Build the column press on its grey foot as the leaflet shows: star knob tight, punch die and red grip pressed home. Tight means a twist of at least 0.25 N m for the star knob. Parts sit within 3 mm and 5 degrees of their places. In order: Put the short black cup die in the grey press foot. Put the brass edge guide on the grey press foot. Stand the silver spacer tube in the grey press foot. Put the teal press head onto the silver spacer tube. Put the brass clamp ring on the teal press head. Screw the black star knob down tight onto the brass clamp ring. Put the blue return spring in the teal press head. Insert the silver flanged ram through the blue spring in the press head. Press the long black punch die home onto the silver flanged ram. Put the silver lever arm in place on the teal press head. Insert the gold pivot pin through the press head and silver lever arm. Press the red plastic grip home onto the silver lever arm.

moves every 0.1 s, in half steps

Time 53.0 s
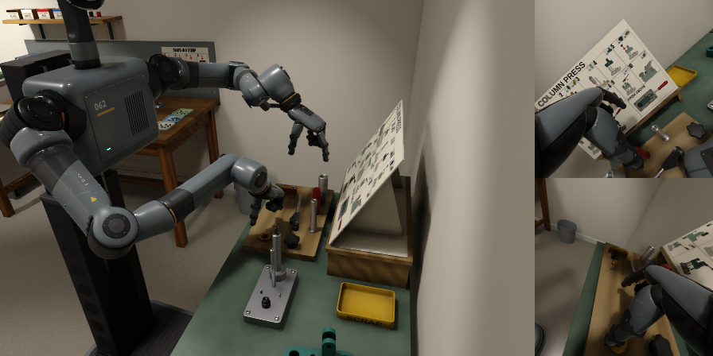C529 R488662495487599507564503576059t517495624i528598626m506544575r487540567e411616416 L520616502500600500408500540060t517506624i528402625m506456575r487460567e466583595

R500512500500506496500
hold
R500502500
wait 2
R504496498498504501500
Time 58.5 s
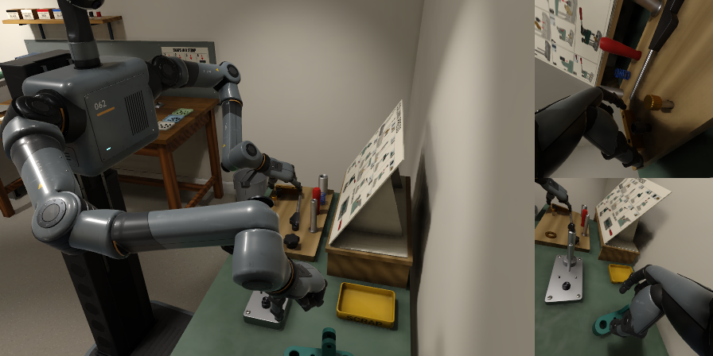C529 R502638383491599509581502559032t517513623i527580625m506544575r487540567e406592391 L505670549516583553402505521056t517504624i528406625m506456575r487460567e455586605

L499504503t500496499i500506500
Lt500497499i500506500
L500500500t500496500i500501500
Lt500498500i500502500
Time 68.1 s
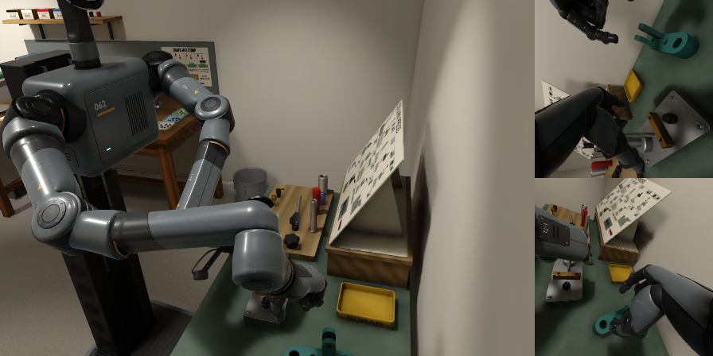C529 R502638383491599509581502559032t517513623i527580625m506544575r487540567e405592391 L491653428517584551403507522078t517511623i529397624m506435617r487460567e458583495

Lm500460508
Lm500482499
hold
L500498500t500498500i499507501m500502499
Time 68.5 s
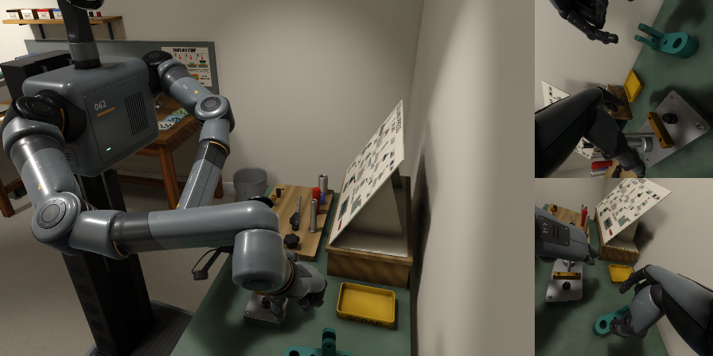C529 R502638383491599509581502559032t517513623i527580625m506544575r487540567e405592391 L491653428517584551403507522096t517512622i529394623m506394625r487460567e458583495

L501490502496498500500t500493502i499512502m500510500
L503476501493496499500t500488501i499515501m500512500
L507456496487496500500t500484501i499512500m500513500
L510438493480494502500i499510499m500512500
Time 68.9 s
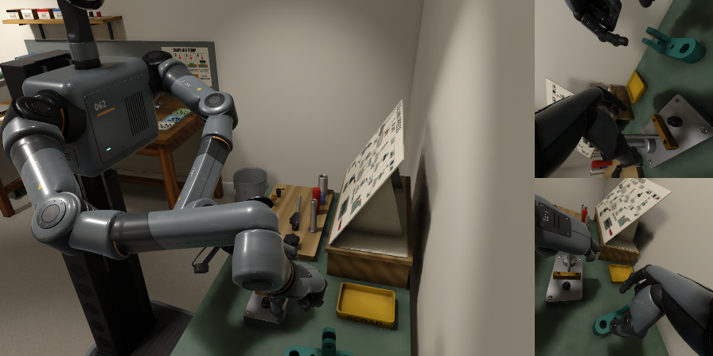C529 R502638383491599509581502559032t517513623i527580625m506544575r487540567e405592391 L492649428517586548402508520080t517503624i528408625m506405624r487460567e462581497

L513418495473490501500t500489500i499511500m500512500
L514410501470488500500t500489500i500505500m500511500e543456542
L522414520470486498500t500495500i499505500m500505500
L528428539471484497500t500496500i500503500m500504500
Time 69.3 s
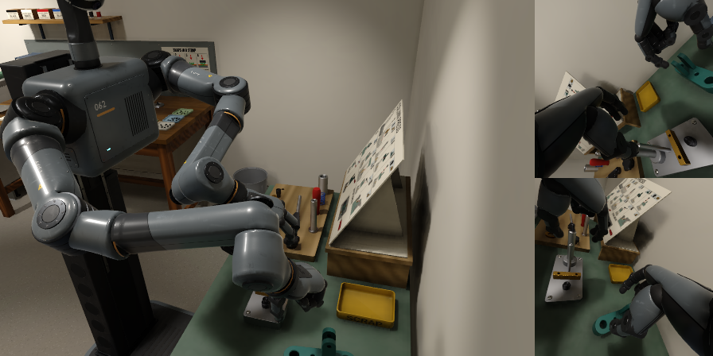C529 R502638383491599509581502559032t517513623i527580625m506544575r487540567e405592391 L495630427514595528401512509052t517488624i527419625m506420624r487460567e471573506

L535454565476482497500t500497500
L540476583480482497500t500498500
L542496595485480497500t500490499i500505499m500505499r500500498e538502595
L543510604487480498500t500499500i500501500m500501500r500501500e531504599
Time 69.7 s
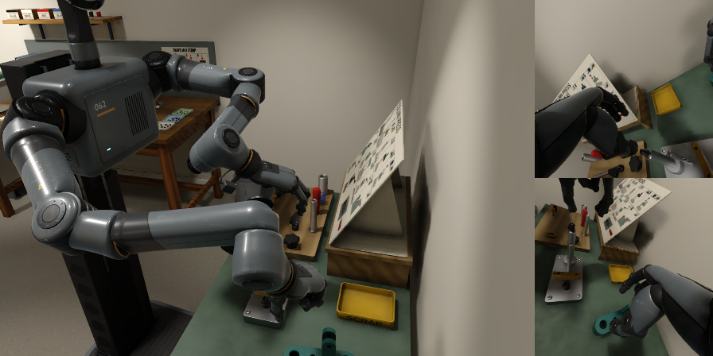C529 R502638383491599509581502559032t517513623i527580625m506544575r487540567e406592391 L503624444513598514401514494045t517484624i526423625m506422624r487460566e481572525

L542518607490478499500i500499500r500500501e522508600
L539520606490478499500r500500501
L539518606489478501500m500499500
L542518607488478502500
